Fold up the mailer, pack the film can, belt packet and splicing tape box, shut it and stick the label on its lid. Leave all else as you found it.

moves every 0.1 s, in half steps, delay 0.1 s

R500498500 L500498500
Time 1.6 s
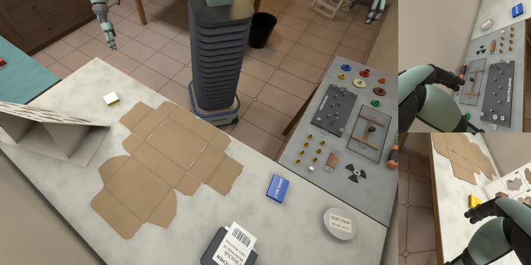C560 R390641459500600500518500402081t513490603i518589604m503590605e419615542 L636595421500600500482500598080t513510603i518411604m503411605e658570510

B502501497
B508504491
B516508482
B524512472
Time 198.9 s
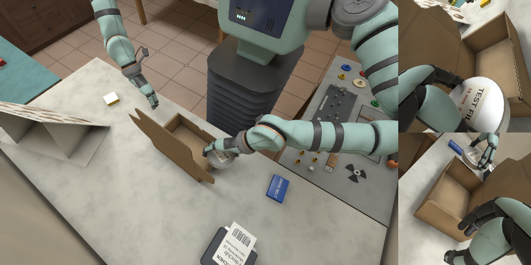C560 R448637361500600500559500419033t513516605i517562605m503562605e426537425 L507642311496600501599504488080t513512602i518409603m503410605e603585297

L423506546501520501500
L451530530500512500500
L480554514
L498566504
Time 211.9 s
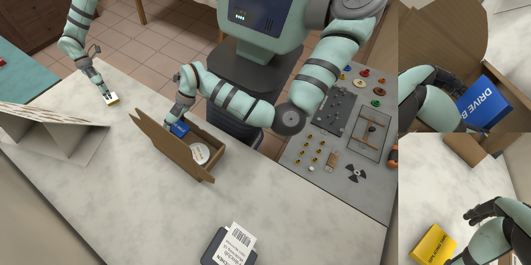C560 R389656393500600500556500417078t512494605i518585605m503584605e420565441 L471646337500600500564500577050t513497604i518435605m503434605e552606318

L506570497
L504566499
L503560500
L501546501
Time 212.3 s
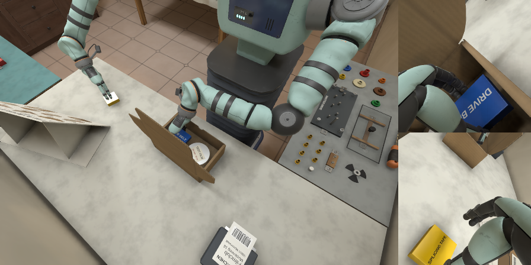C560 R389656393500600500556500417078t512494605i518585605m503584605e420565441 L471662337500600500563500577050t513497604i518435605m503434605e553610321

L504532502e497504506
L504516499
hold
L503496500
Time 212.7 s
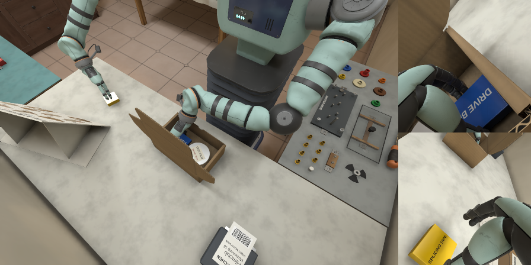C560 R389656393500600500556500417078t512494605i518585605m503584605e420565441 L471668337500600500563500577050t513497604i518435605m503434605e553612322

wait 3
R504494502
L506496500
R504494499
R504494499
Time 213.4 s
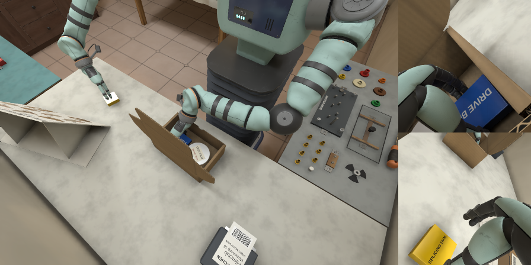C560 R389655393500600500556500417078t512494605i518585605m503584605e420564442 L471668337500600500563500577050t513497604i518435605m503434605e553612322

hold
hold
Lt501495501i500504500
Lt501500500i500501500m500501500
Lt500501500i500499500m500499500
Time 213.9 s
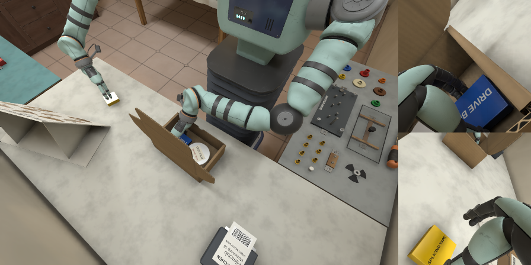C560 R389655393500600500556500417078t512494605i518585605m503584605e420564442 L471668337500600500563500577050t513498604i518435605m503434605e554612322

Lt500501500i500498500m500498500
Lt499502500i500497500m500497500
Lt500502500i500497500m500496500
Lt500505500i500489500m500490500
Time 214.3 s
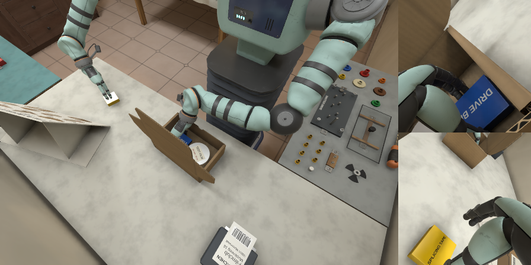C560 R389655393500600500556500417078t512494605i518585605m503584605e420564442 L471668337500600500563500577055t513500604i518432605m503432605e554612322

Lt500503500m500490500
Lt499500500
Lt500497500m500497500
hold
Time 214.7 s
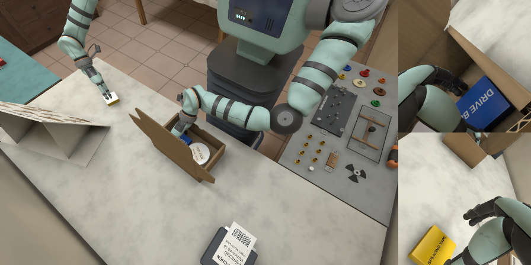C560 R389655393500600500556500417078t512494605i518585605m503584605e420564442 L471668337500600500563500577067t513502604i518422605m503421605e554612322

Lt500498500
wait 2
R503520503500498500500t500501500i500499500m500499500
R503542506500496500500t500504501i500497501m500498500
R503548506t500501500i500499500
R503544503t500502500i500499500
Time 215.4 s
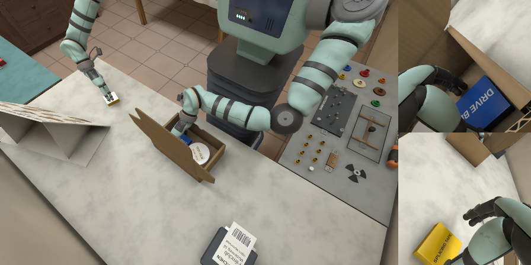C560 R389660394500600500557500418076t512495605i518584606m503584605e420569440 L471668337500600500563500577066t513500604i518422605m503421605e554612322

R503532500t500505501i500497501m500498501
R504520499t500510501i500496500m500497500
R504510502t500499499i500502498m501500500
R504500502m500501500
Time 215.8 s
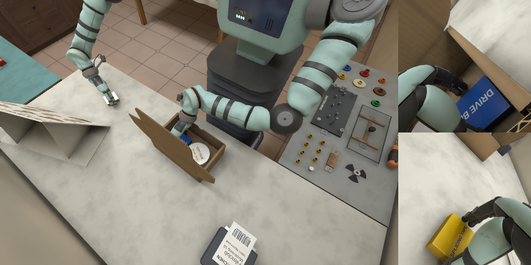C560 R389669394501600500557500418068t513500606i517580607m503581606e421576437 L471668337500600500563500577066t513500604i518422605m503421605e554612322

Rm500502500
Rt500500499i500499500m500497500
Rt500505500i500494500m500496500
Rt500506500m500495500
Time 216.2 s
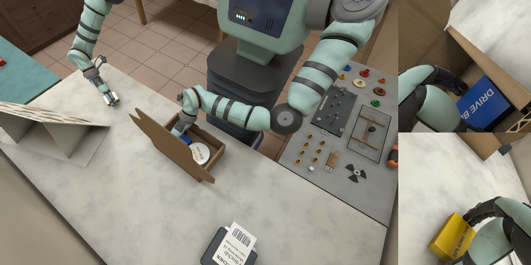C560 R389669394500600500557500418072t512497604i517582605m503582605e421577437 L471668337500600500563500577066t513500604i518422605m503421605e554612322

Rt500506500i500495500m500495500
Rt500506500i500495500m500495500
Rt500506500i500494500m500495500
Rt500505500m500495500
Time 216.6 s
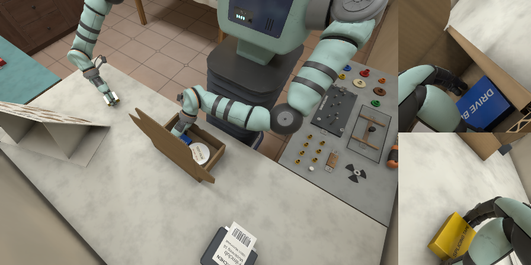C560 R389669394500600500557500418060t513504604i517575605m504576605e421577437 L471668337500600500563500577066t513500604i518422605m503421605e554612322

Rt500501500i500499500m500495500
Rm500500499
Rt500505500i500496500m500499499
Rt500510500i500494500m500499500
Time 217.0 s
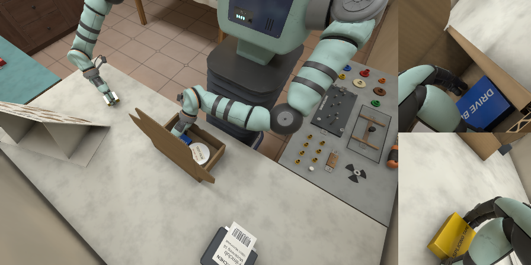C560 R389669394500600500557500418054t513506604i517572605m504572606e421577437 L471668337500600500563500577066t513500604i518422605m503421605e554612322

Rt501513500i500492500m500497500
Rm500496500
Ri500492500
Rm500495500
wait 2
R506466500 L503458500
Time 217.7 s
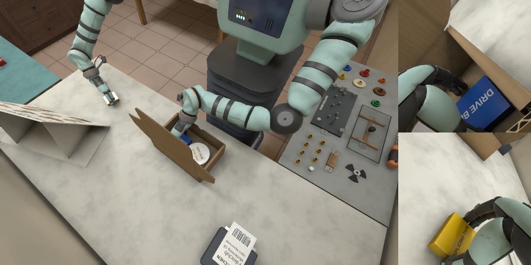C560 R389669394500600500557500418051t513508605i518571605m504572605e421577437 L471668337500600500563500577066t513500604i518422605m503421605e554612322

R511438495 L503420500
R537436478500498500500 L504408502e493474481
R565448460500494500500e499438501 L507408504e490472484
R582460447500492500500 L515410507e495478486
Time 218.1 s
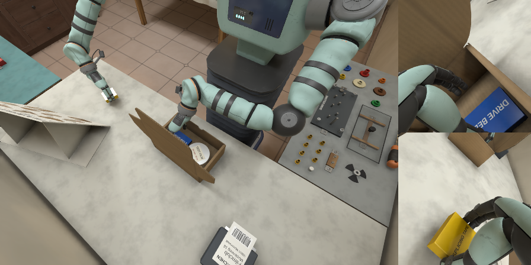C560 R392660392500600500558500418051t513508605i518571605m504572606e420567441 L471655337499600500563500577066t513500604i518422605m503421605e553608319

R588468441501494499500 L525420506500504500500
R588472441501494499500 L534446495499518499500
R588474441500492500500 L540470481499530499500
R592474440499492499500 L546484470500536500500
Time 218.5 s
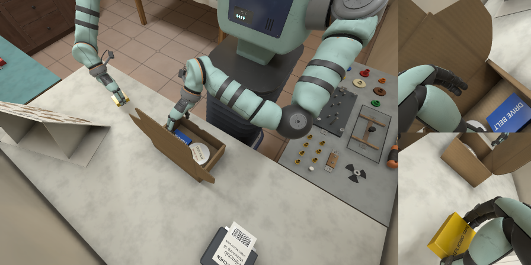C560 R410653379500600501562501421051t513508605i518571605m504572606e420556438 L476639337500600500568500573066t513500604i518422605m503421605e556604314

R592474440499494499500 L549492464500538500500
R589476440500494500500 L549492461500538500500
R586478440500492500500 L549492461501538499500
R588480438499492499500 L547492463501538499500
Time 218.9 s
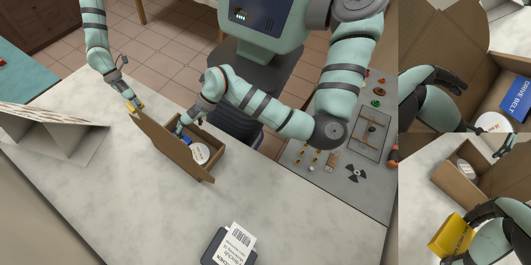C560 R428649367500600500565500424051t513508605i518571605m504572606e422550430 L485637331499600500584501554066t513500604i518422605m503421605e571600305

R588482438499494499500 L547492463500538500500
R588482438500494500500t500512499 L547492463500538500500
R588482438500494500500 L547492463500540500500
R588482438499492499500 L549492464500540500500
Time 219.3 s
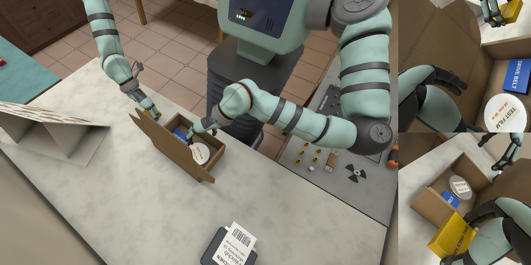C560 R449645352500600501570501428051t513508605i518571605m504572606e426547415 L496635321500600500597500524066t513500604i518422605m503421605e588594299

R588484438499492499500 L549494464500538500500
R586484440500494500500 L547494463500538500500
R586482440500494500500 L547492463500538500500
R586482440497494500500 L547490463499538499500
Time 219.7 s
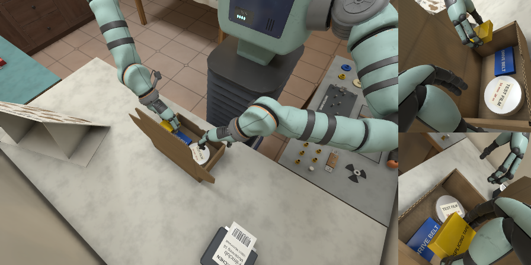C560 R466642339500600501573500432051t513508605i518571605m504572606e435544398 L505634314499600500600501498066t513500604i518422605m503421605e602587297

R583488442497494500500 L546492464499540499500
R570508452500494500500 L546492464500540500500
R553532463500496500500 L546492464500538500500
R529552481 L545492466500538500500
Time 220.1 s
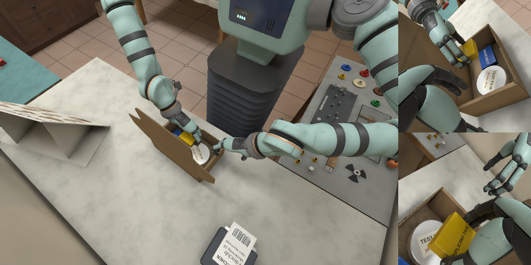C560 R484640326500600501576501436051t513508605i518571605m504572606e447544384 L516633305499600500595500469066t513500604i518422605m503421605e610581298

R507564496 L540492470500538500500
R497566503 L523492484499524499500
R497560506
R498546504
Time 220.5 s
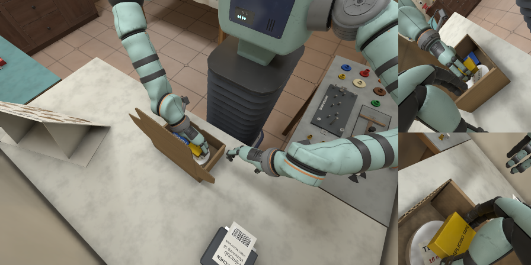C560 R490655322500600501577501436051t513508605i518571605m504572606e450557379 L525632297499600500583501444066t513500604i518422605m503421605e613580298

R500532503
R500516503 L503498503500500500500
hold
R500496503 L500496503
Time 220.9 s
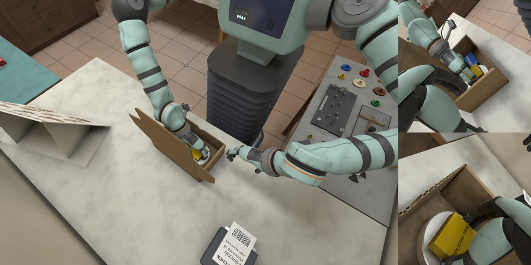C560 R490663322500600501577500436051t513508605i518571605m504572606e450565379 L525632297499600500582500443066t513500604i518422605m503421605e614580299

hold
hold
hold
R497496503 L498498504
hold
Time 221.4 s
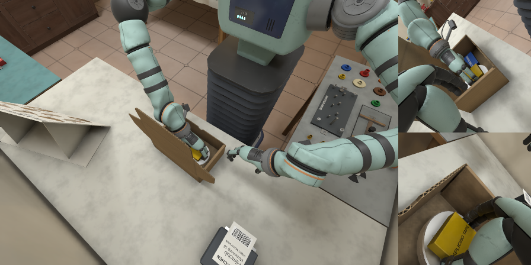C560 R490663322500600501577500436051t513508605i518571605m504572606e450564379 L525632297499600500582501443066t513500604i518422605m503421605e614580298

R498498504 L498498504
hold
hold
hold
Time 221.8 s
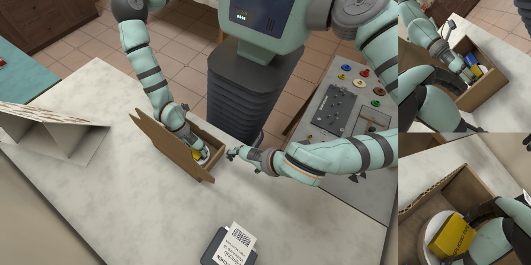C560 R489663322500600501577500436053t513507605i518572605m504572606e450564379 L525632297499600500582501443066t513500604i518422605m503421605e613580298

Rt500506500i500496500m500498500
Rt500501500i500499500m500499500
Rt500499500i500501500m500501500
Rt500498500i500502500m500502500
Rt500498500i500503500m500503500
Rt500498500i500503500m500503500
Rt500494500i500506500m500506500
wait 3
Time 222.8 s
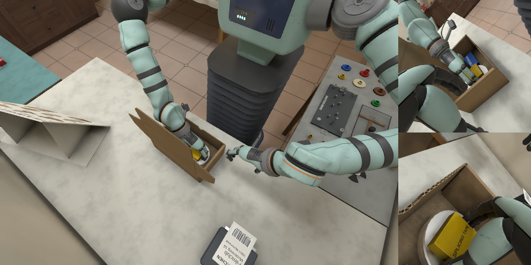C560 R489663322500600501577500436064t513501605i518578606m503578606e450564379 L525632297499600500582501443066t513500604i518422605m503421605e613580298

hold
hold
R500462503 L483480500504510510500t500495500i500504500m500504500
R500426503 L466464496508522520500t500490500i499506500
R504416507 L462460495509526524500t500498500i500502500m500502500
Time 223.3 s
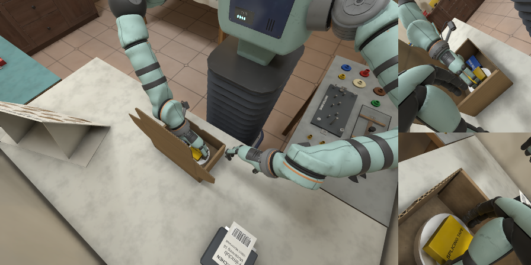C560 R489660322500600500577500436067t513499605i518579605m503579606e450562379 L524631297496600502581504441065t513500604i518422605m503422605e612581298

R504416513499498499500t500502500i500498500m500498500 L462460495511524526500t500493500i500504500m500503500
R495420521497496497500t500504500i500496500m500496500 L463462494511524526500t500501500i500499500m500501500
R481426532496494496500i500496500 L462464492509524524500t500501500
R452440540490492493500t500504500i500497500m500496500 L459466486508526523500i500499500
